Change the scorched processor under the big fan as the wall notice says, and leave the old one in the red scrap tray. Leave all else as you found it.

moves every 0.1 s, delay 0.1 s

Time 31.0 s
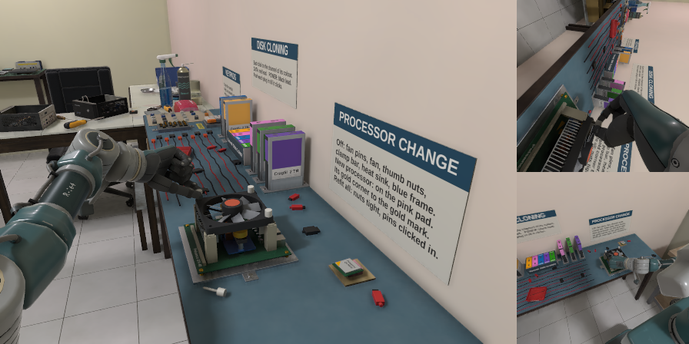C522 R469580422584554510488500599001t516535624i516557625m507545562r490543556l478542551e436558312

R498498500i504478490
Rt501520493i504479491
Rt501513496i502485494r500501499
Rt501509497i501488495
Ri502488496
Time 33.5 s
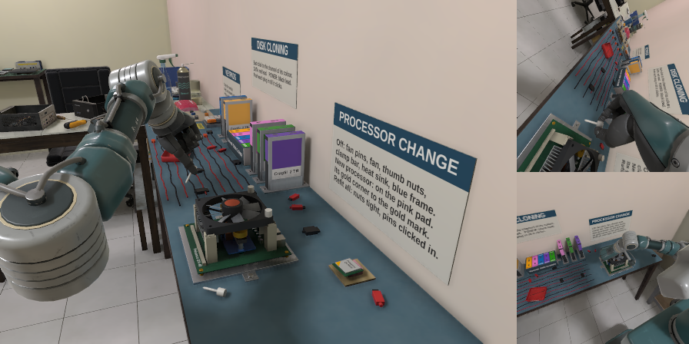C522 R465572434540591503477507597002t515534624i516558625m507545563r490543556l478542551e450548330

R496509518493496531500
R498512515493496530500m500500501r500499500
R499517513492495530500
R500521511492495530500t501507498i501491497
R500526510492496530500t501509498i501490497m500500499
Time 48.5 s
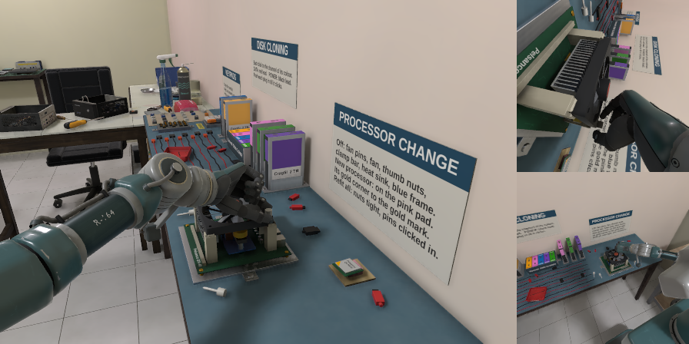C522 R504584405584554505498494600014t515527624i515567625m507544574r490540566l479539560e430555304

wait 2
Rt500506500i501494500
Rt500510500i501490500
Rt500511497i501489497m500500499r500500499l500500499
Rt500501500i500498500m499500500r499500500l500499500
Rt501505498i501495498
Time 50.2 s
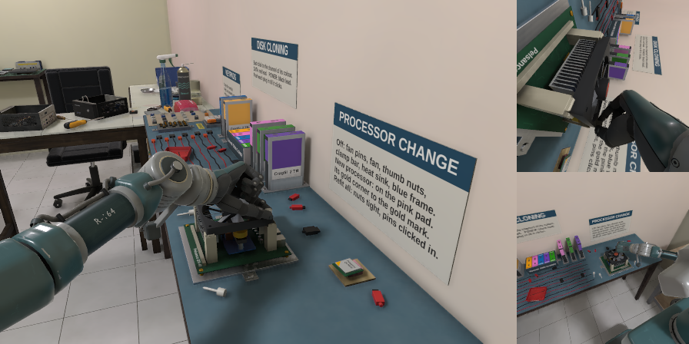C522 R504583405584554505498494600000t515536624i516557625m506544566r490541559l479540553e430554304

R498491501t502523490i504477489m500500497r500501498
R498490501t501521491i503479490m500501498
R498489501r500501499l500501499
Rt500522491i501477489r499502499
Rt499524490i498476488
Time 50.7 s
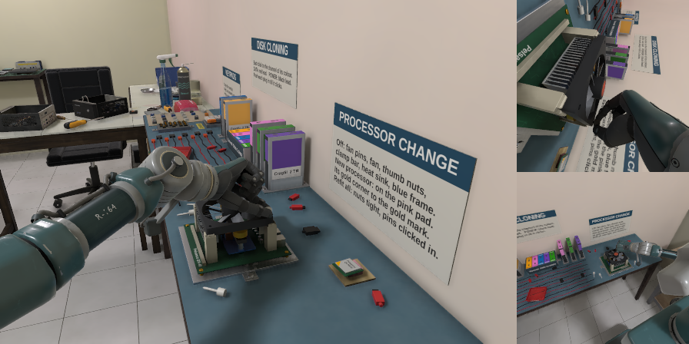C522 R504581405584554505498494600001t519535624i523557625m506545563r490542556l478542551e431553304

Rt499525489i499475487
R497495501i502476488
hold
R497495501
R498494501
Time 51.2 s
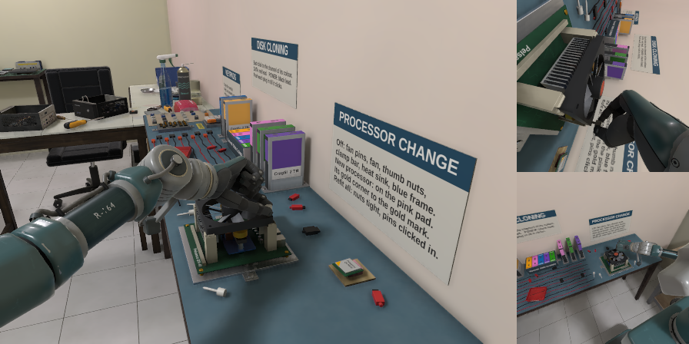C522 R504581405584554505498494600001t517535624i516557625m506545563r489543556l478542551e431553304

R497495501
R499498501
R499501500
hold
hold
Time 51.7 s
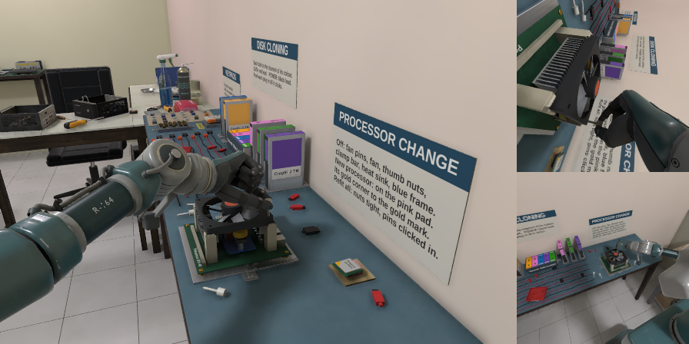C522 R504578405584554505498494600000t515536624i516557625m506545563r489543556l478542551e431553304

hold
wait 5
R499496500t503521492i504479491
R499492500t503519493i504481492
R499487501t502517494i503482493
R498486500500501501500t502516494i501483493
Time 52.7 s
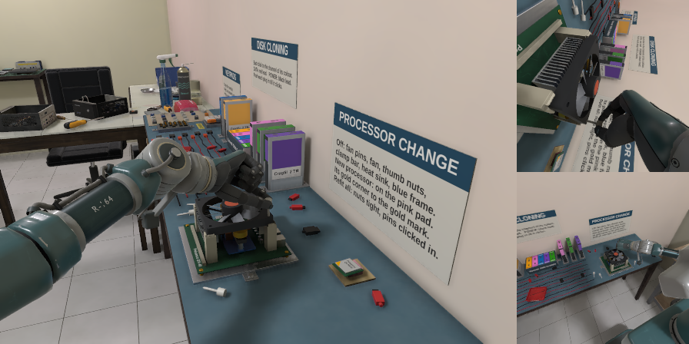C522 R504577405584554505498494600001t515536624i518557625m506545563r489543556l478542551e431552304

R497486493501501506500t501515495
R494488486502502513500t503515495i503485494
R492491477503504521500
R490495472504504526500
R490496469505505529500
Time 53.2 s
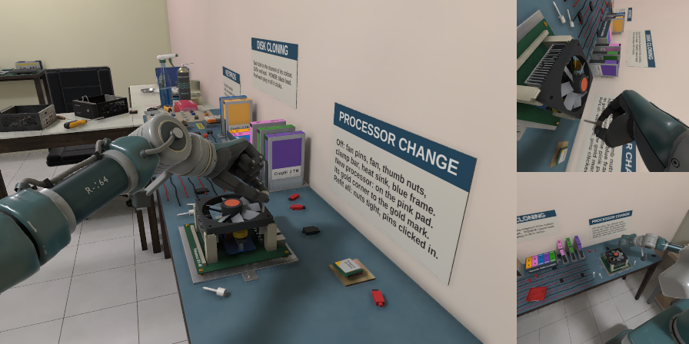C522 R502572399574567503503492600001t516535624i517557625m506545563r489543556l478542551e430545301

R489497468505505531500t502514495i502486494
R489500469505505531500
R490504471505504531500
R492511474505505531500i501486495
R493517476505505531500
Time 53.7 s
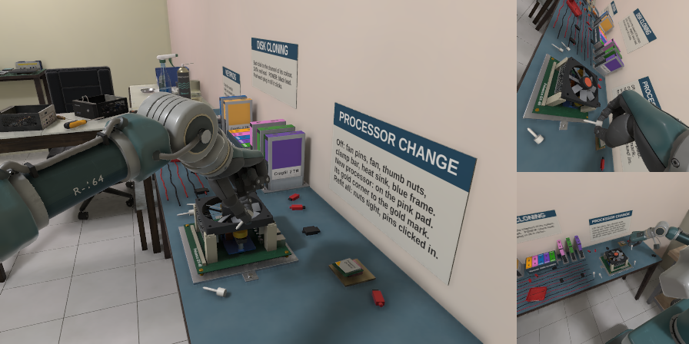C522 R496573383531595505517489598001t516535624i517557625m506545563r489543556l478542551e426539296

R494522478505505531500
R494525478505505531500
R494526478505505530500e508509508
R494528478504504529500e510509510
R495530481504504526500
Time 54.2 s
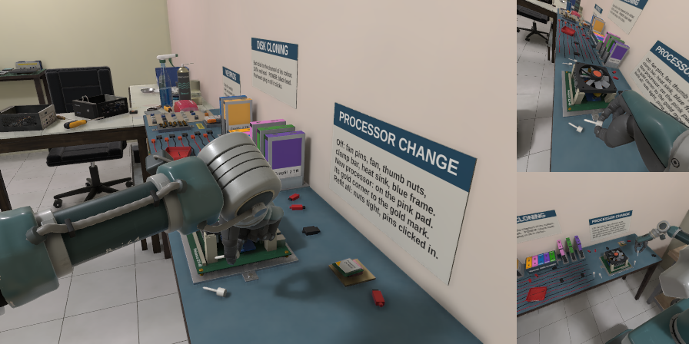C522 R491584371477596514531494595001t516535624i516558625m506545563r489543556l478542551e428542298

R496534485503503521500
R496533491501502513500
R497528497
R498520501
R499514501500500499500
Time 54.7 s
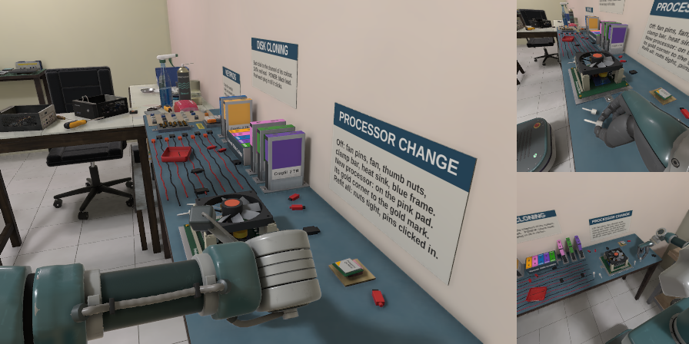C522 R489600364449584519536500593001t516535624i516558625m506545563r489543556l478542551e431549303

hold
R499502500
Rt501513496
hold
Rt500510497i502489496
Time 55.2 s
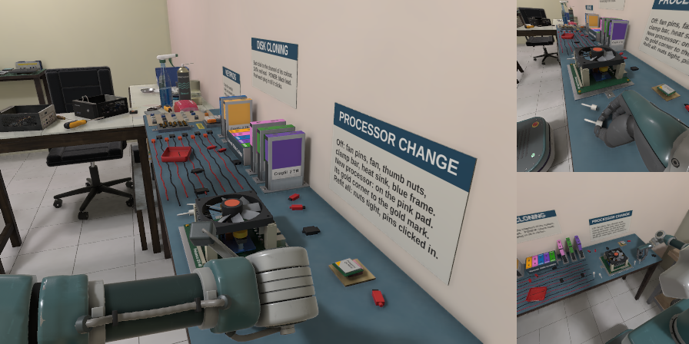C522 R489603364450584519536500593001t516535624i516558625m506545563r489543556l478542551e432550304

Rt500503499i501496499
Rt500499500i500501500
Ri500501500
Rt500498500i500502500
Rt499497500i499503500
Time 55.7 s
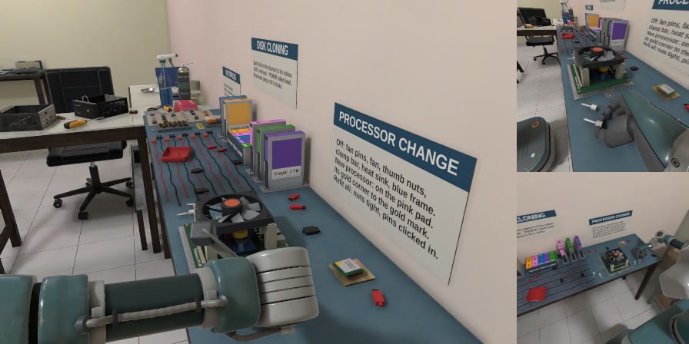C522 R489603364450584519536500593003t517534624i516559625m506545563r489543556l478542551e432550304

Rt499494500i499507500m500500502r500499501l500499501
Rt499493500i499508500m500501504r500499502
Rt498492500i499508500m500499506r500498506l501498505
Rt498493501i499507501m500499504r500499504l501499503
R499499501t498494501m500498505r500499507l501499506
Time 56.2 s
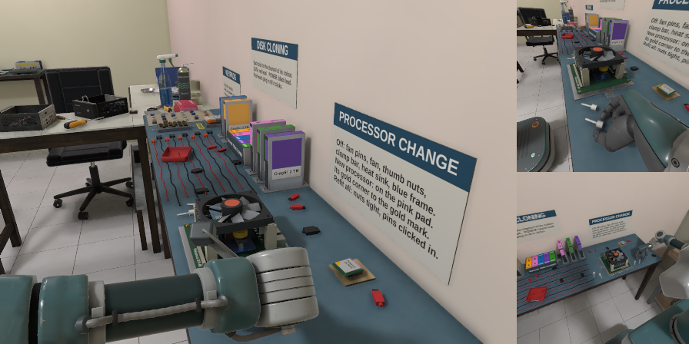C522 R489604364450584519536500593013t516527623i515566625m506545568r490541560l478540554e431550304

R499494501t499500500i500501500m500499506l501499505
R498488502t500508499i501493499m500500503r500499503l501500503
R498475505499501499500t501515497i502486497m500500498r500500497l500501498
R498464510498503497500t501515496i502486496r500500497l501500497
R498455520496506494500t499495501i499505501m500500502r500500502l500500501
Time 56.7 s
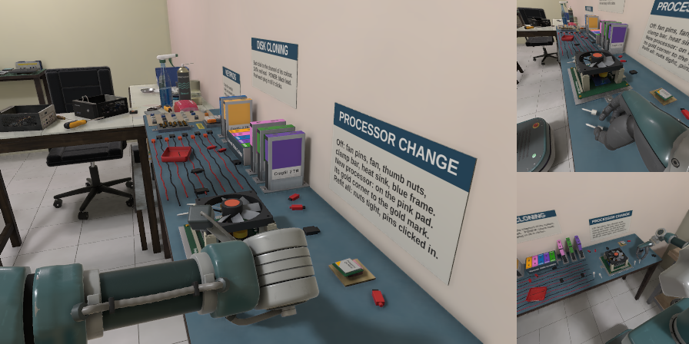C522 R489597366451585519537501593001t516535622i517559623m506543571r490540563l479540557e431548303

R497454528494508493500m500500502r500499503l500499503
R497457529494508493500m500500502r500500502l500500502e499484496
R497463524495507494500t500496501m500500502r500500501l500500501e502486499
R498474517497506495500
R498484511
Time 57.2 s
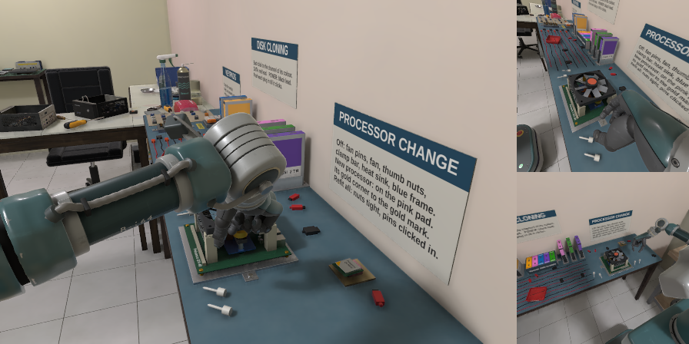C522 R488576378463592516548504588013t515527624i515567625m506543574r490540565l478539559e430541300

R498492505500501499500
hold
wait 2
Rt500499501i500502501
Rt500491502i500508502m499499509
Rt500478502i503523502m498512532
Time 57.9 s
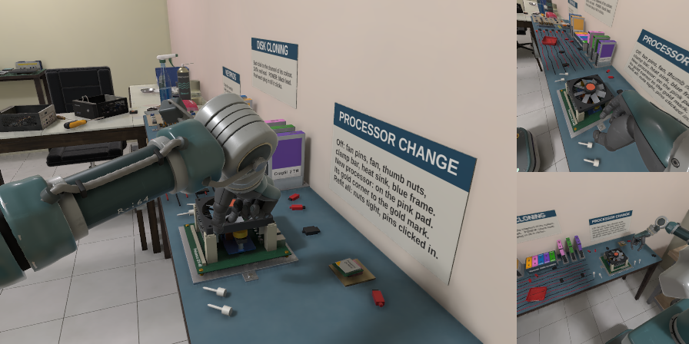C522 R488574379465592517550503587014t515527624i515568626m506543575r490540566l478539559e431539300

Rt500468499i504526500m498541547
Rt501473498i505525498m500555539
Rt500482497i506517497m502544517
Rt500491498i504510498m502522502
Rm501513499
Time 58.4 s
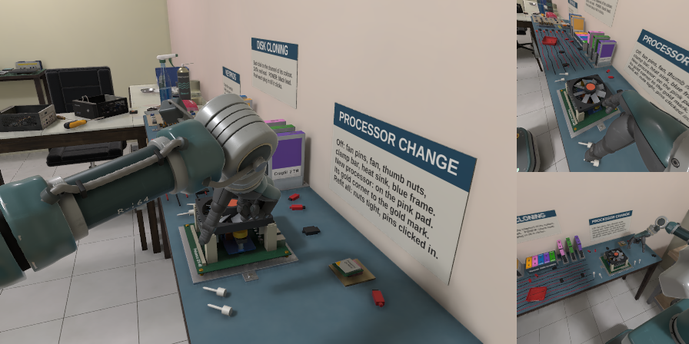C522 R488574379465592517550503587091t515492624i521602626m505593627r490540566l478539559e431539300

hold
Rt500502501i501499501m500499500
R499499504499501499500t500508501i501494500m500490499
R499499508498503498500t500513501i500488500m500489499
R498500516497505496500t500513501i500488500m500489500
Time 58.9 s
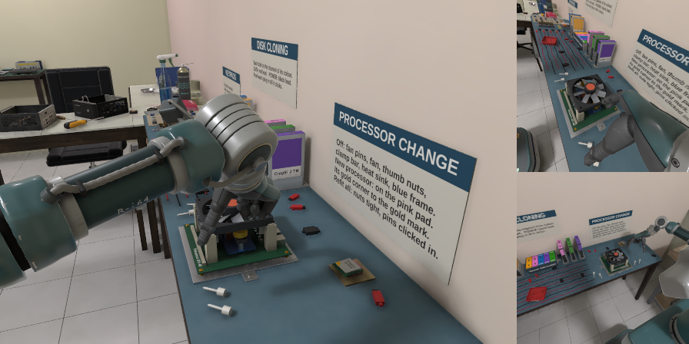C522 R488574380465592516550504586096t515490624i524601625m506600625r490540566l478539559e431539300

R497500524495507493500i500488500m500487500
R496500534493509491500i500489500m500488500
R496501543491512489500t500503498i500495500m500495500
R496502548491514488500t500508499i500496500m500497500
R496501548491514487500t500501500
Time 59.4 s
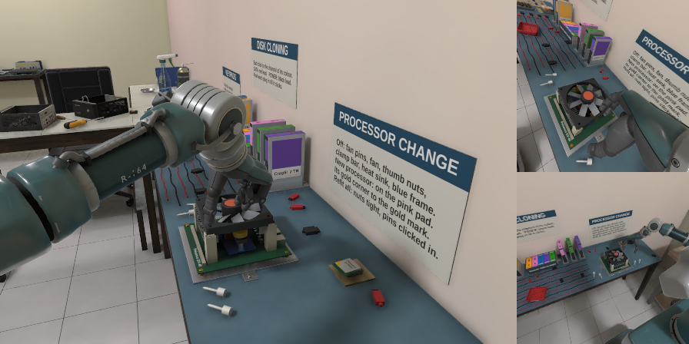C522 R488575393479597510562505578064t515504625i524583625m506583625r490540566l478539559e434540304

R496500541492512489500t500501500i500499500m500499500
R497500533493510491500t500504500i500499500m500499500
R498501522496507493500t500506500i500498500m500498500e513499519
R498503513498504496500t500501500i500499500m500500501
R499501506499502498500t500501500i500501500m500501500
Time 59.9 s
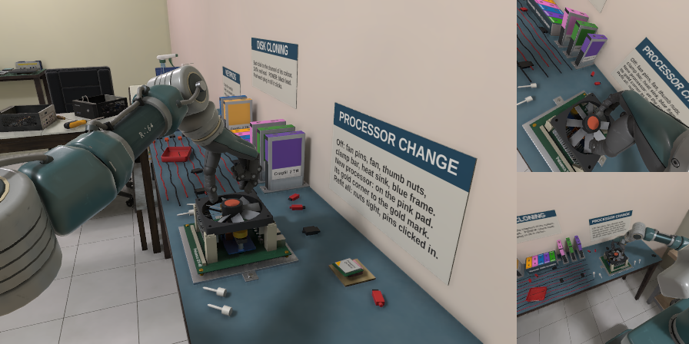C522 R487576412497600500577502564055t515511624i524581625m506581625r490540566l478539559e445541318

Rt500501500i500501500m500501500
hold
R498500500m500499500
hold
R498502500
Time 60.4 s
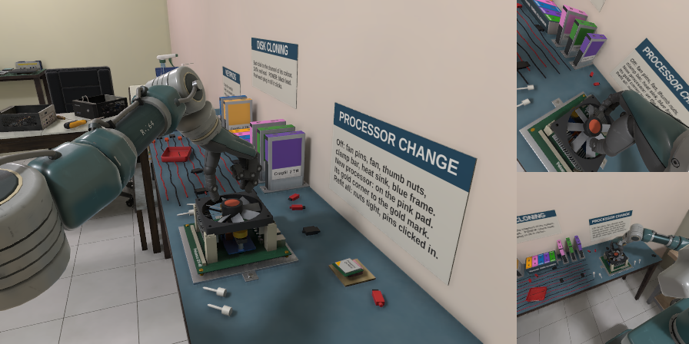C522 R487576413499600499578501563054t515512624i524581625m506581625r490540566l478539559e446541319

R499505500
R499509500
R499512500
R498512501
R498510501
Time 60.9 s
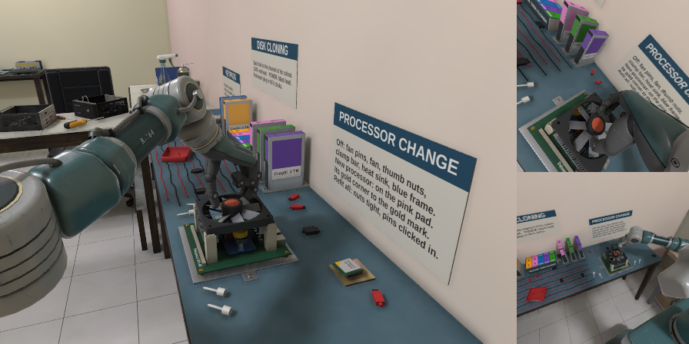C522 R487580413499600499578501563054t515512624i524581625m506581625r490540566l478539559e445542319

R498505501
R499502500500500499500
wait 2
R499500501t500501500i500499500m500499500
Rt500506500i500493500m500493500
Rt500512500i500488500m500488500
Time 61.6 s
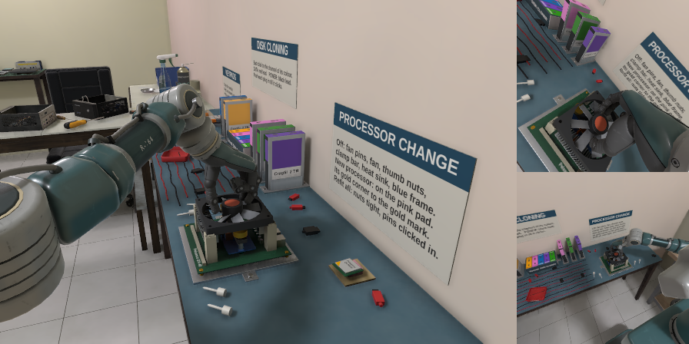C522 R487582413500600499578501563053t515512624i524581625m506581625r490540566l478539559e445543318

Ri500489500
Rt500506499i500498499m500498499
Rt501510498i499497499m500496498r500500497l501500497
Rt501518495i499493498m500492497
R498497500r500500497
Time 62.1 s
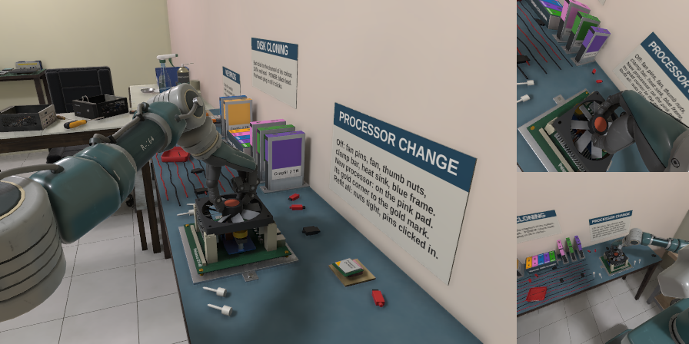C522 R487582413500600499578501563036t515522624i524573625m506573625r490540565l479539559e445543318

R499492500t501519495i499489498m500488497r500500497l501501498
R501487498i499488498m500487497l501501498
R503484495r500500497l500500498
R510487486i499490498r500501497l500500498
R518492475
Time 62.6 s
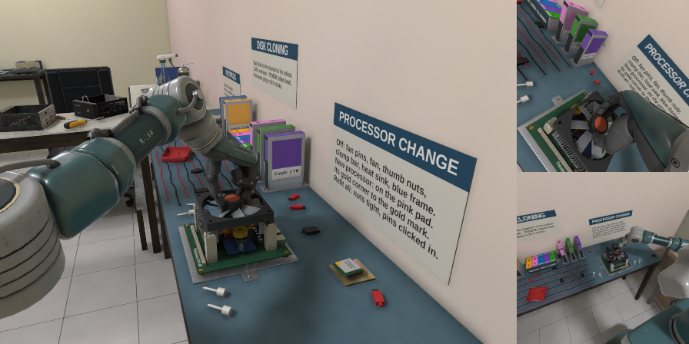C522 R488579412500600499578501563034t515523624i524571625m506572625r490540561l479540555e445542318

R525497465m499489496r500501497l500501498
R529499459
R531499457
R532499456t502520495r500501499l500501499e489495486
R532501457e491496489
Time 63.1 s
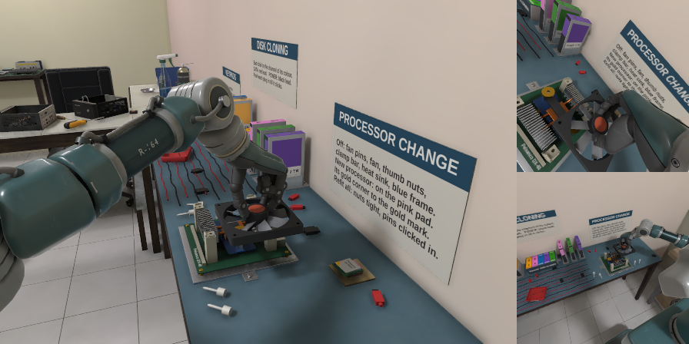C522 R501577394499600500578501563034t515522624i524571625m506572625r490541557l478541552e439540310

R532504457e492498491
R530511458t501520495r500501499e495500494
R529517458
R529520460
R528520462
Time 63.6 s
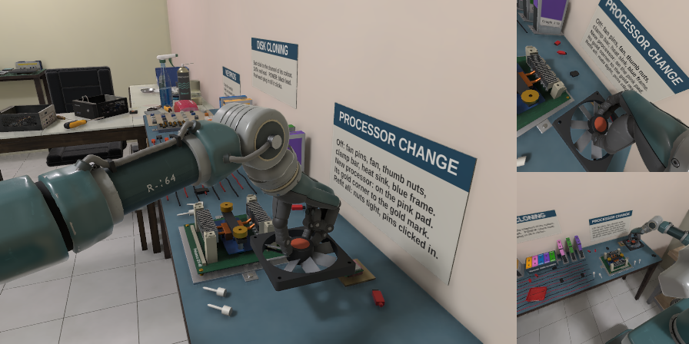C522 R518581372499600500578501563034t516522624i524571625m506572625r490542556l478542551e436539306

R524520467
R519519473
R512520482
R505523492
R500522498
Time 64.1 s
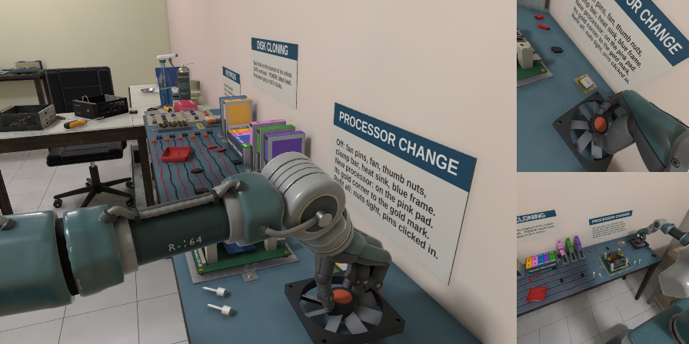C522 R530592357499600500578500563034t516522624i524571625m506572625r490542556l478542551e437543308

R499516500
R498508501
hold
hold
hold
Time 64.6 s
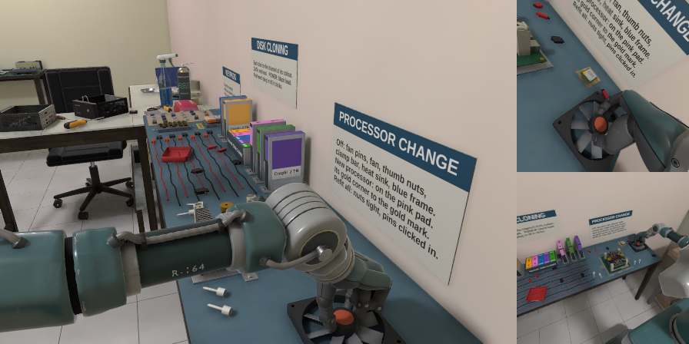C522 R531600356500600500578500563034t516522624i524571625m506572625r490542556l478542551e437546308

Rt500513497i499494499m500493498
Rt500503500i500499500m500498500
Rt500499500i500501500m500501500
R499500500t500499500i500502500m500501500
Rt500499500i500502500m500502500
Rt500498500i500503500m500503500
Rt500493500i500508500m500507500r500499502l500499501
Rt500491500i500510500m500509500r500497503l500498504
Rt500491500i499509500m501509500r500498506l500499503
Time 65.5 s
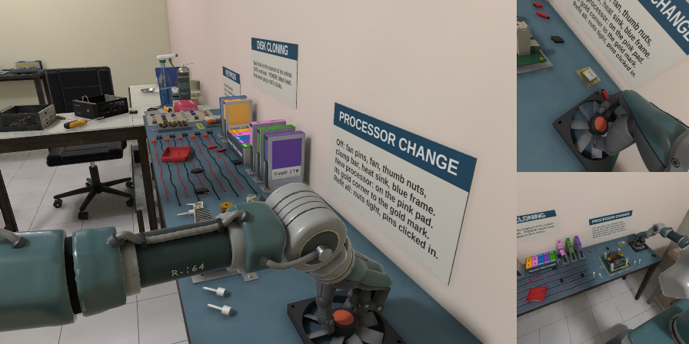C522 R531600356500600500578500563046t515517624i524577625m506578625r490542557l478541552e437546309

Rt500494500i499506500r500499504l501499505
R499498501t500499500m501504500r500500503l501499504
R499494501t500502500i500503500m500503500r500500505l501499504
R498488502t500505500i500499500m500499500
R495480505t500512500i500494500m500494500r500501501l500501500
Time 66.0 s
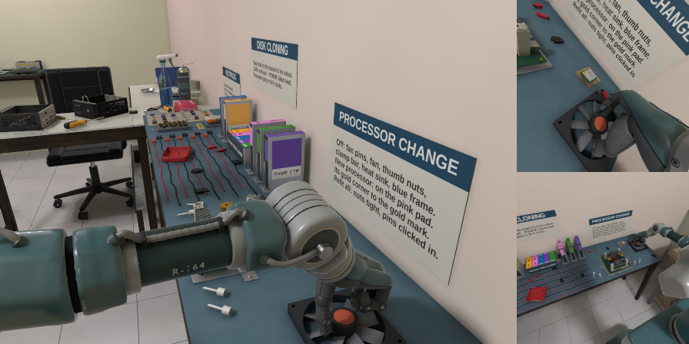C522 R531599356500600500578501563059t515511624i523586625m507585625r490540564l479539559e437545309

R489476511500502500500t499500500i500499500m500499500l500500499
R481477521500505500500t500497500i500498500m500498500r500500501l500500501
R473481530500507500500
R468483536500508500500e494491492
R466484538500508500500
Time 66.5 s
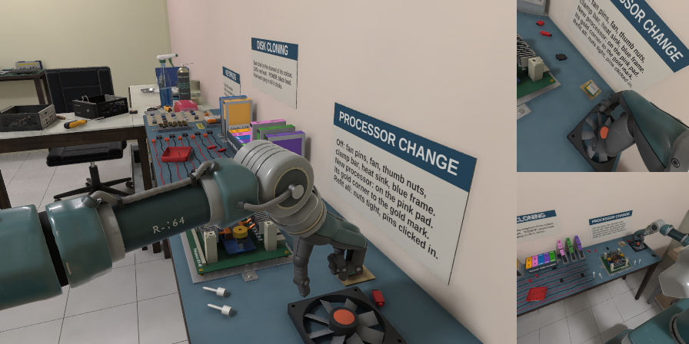C522 R522588365500600500582500557054t515513624i523582625m507581625r490540566l479539560e435542305

R466484539500508500500
R466485539500508500500
R466487540500509500500
R465491539500509501500
R466495539500508501500
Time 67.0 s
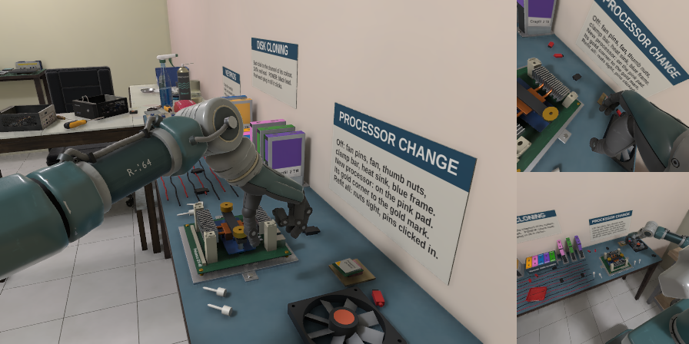C522 R505581385500600499590500544054t515513624i523582625m507581625r490540566l479539560e436540305

R468498536500508501500
R473500530500507500500e511503514
R480501523500505500500e509500511
R488503514
R493504507
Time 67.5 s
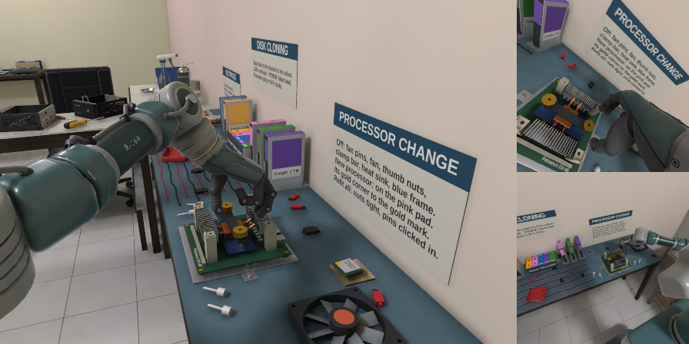C522 R492581400500600499594500533054t515513624i523582625m507581625r490540566l479539560e441541312

hold
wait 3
R499500501
Rt500504500i500496500m500496500
R499503501t500505500i500491500m500495500
R499505501i500495500m500495500
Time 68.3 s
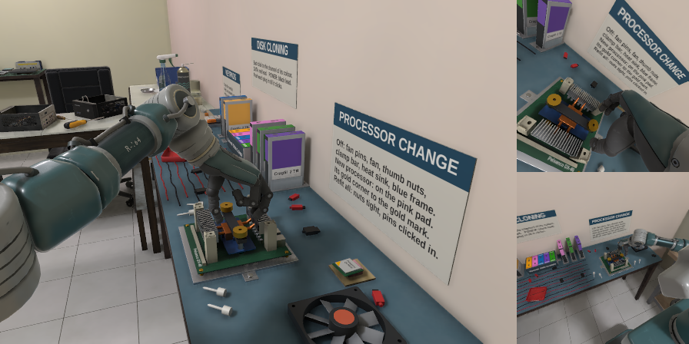C522 R491582400500600499594501533052t515513624i523581625m506580625r490540566l479539560e442542313

R499507501t500504500i500495500m500495500
R499507501t500504500i500497500m500495500
R499508500501501500500t500504500
R499508500t500501500m500499500
R499508500t500507499i500496499m500497499r500500498l500500499
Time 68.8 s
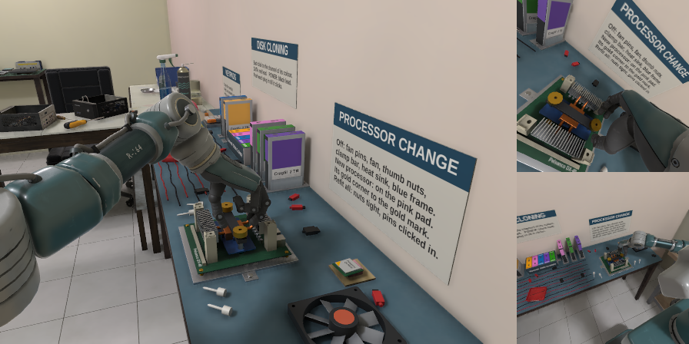C522 R491586401499600500594501533037t515520624i523572625m506572625r490540566l479539560e442543313

R499509501t500501500i500499500m500499500r499500500l501500500
R499510501t500506499i500497499m500497499r500500499l500500499
R499508501t500498501i500502501m500501501r500500501l500500501
hold
hold
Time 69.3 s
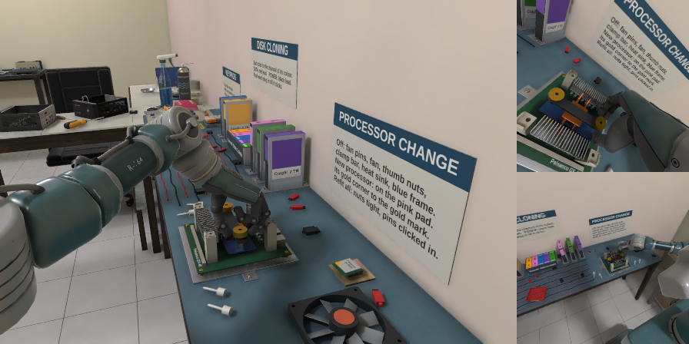C522 R491590401499600500595501532030t516525624i523570625m506570625r490540566l479539559e441545313

Rt500499500m500501500
R498500500l500500499
Rt500506500i500494500m500495500
Ri500493500m500492500
R499499501t500506500i500493500m500495500
Rt500506500m500497500
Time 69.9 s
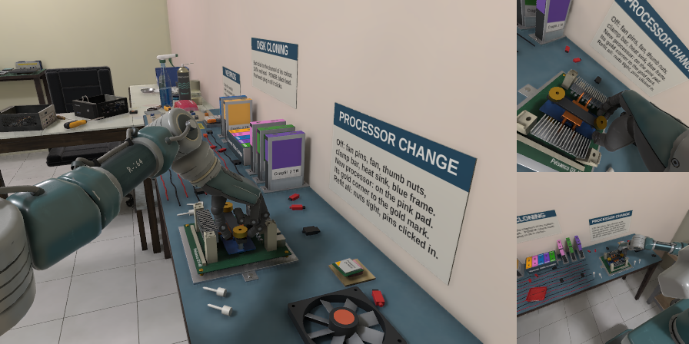C522 R491591400499600500595500532026t515526625i523568626m506567626r490540566l478539559e441545313

Rt500501499i500497499m500498499
Rt501514496i499491497m499492497r500500498l501500499
Rt503528488i498483494m499485493r500500497l501500497
Rt504538482i497478492m499480491r500500497
R498499500500498500500i497479492r500500497l501500497
R499498500500492500500i497479492r500500497
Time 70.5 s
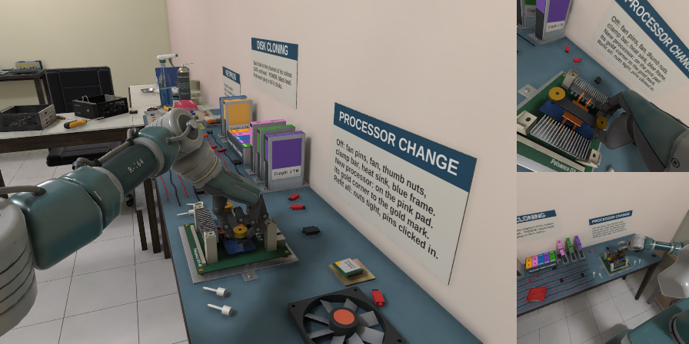C522 R491591401499600500595501532017t516532624i524564625m506564625r490540564l479539557e441545313

R499498500500484500500t503534484i497480492r500500497l500500498
R499499500499475500500t503531486i497482493m499483492r500500497l500500498
R499499500500469500500t502526490i497485495m499486494r500500497l500500498
R499499499500466500500t502525490r500501497l500501498
R499499499500466500500t501523491i498486496m500487495l500501498
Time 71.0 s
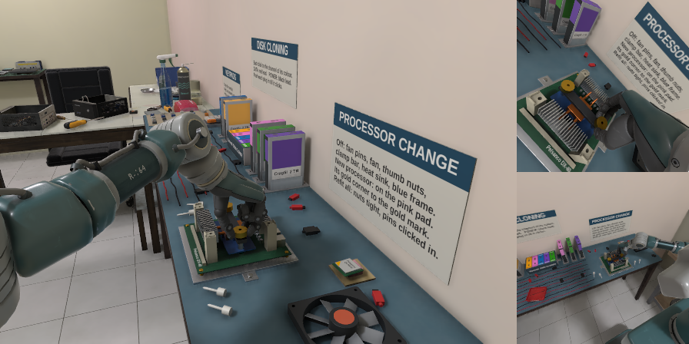C522 R491591401499600499579501561017t516532624i524563625m505564625r491540559l479539554e439544310

R500499500500466500500t501522492m500488495
R500499500500466500500t501521492i498487495r499501499l500501499
R500499500500466500500t501520493i498487496
R500499500500465500500i498488496m500489496r499501499l500501499e509502512
R500499500500465500500t501522492i498487496m500488495r500502499
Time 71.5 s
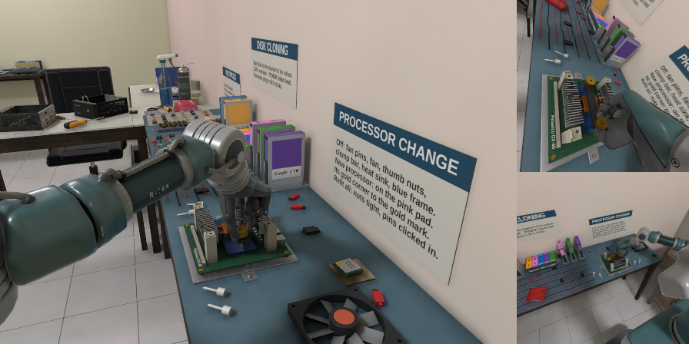C522 R491591400499600499531501595018t516531624i524563625m505564625r490541557l478541551e439544311

R500499500500466500500
R500500500500466500500t501523492
R500499501500470500500
R499499501500481500500
hold
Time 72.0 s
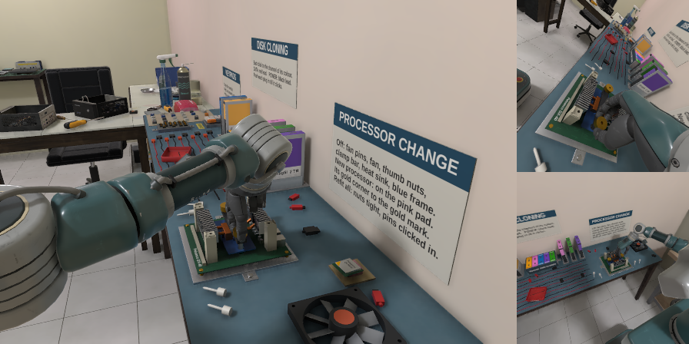C522 R492591400500600500473500596018t516531624i525563626m506564625r490543556l478541551e445546320

hold
Rt501518494i498490497m500491497
Rt500508498i499496499m500496499
Rt500499500i500501500m499500500
Rm500501500
Rt500499500i500501500m500502500
Rt500499500i500502500m500502500
Rt500497500i500504500m500504500
Rt500493500i500507500m500505500r500498504l500499504
